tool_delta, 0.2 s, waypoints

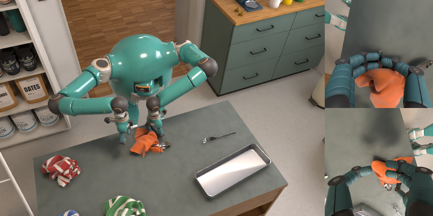R -184 1126 794, 0 100 1, 11 -1 99, 26, tips 0 -22 130, 12 21 131, -12 21 130. L -47 1235 893, 0 100 0, 68 0 -73, 2, tips 0 12 130, 12 -8 130, -12 -7 130. Base. Camera 2101, -1 76 66, 100 1 0

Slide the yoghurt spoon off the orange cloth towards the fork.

R500500500500500500499t500500500i500500500m500500500 L504500497500500500498t500494496i500503499m500502499 B500500500
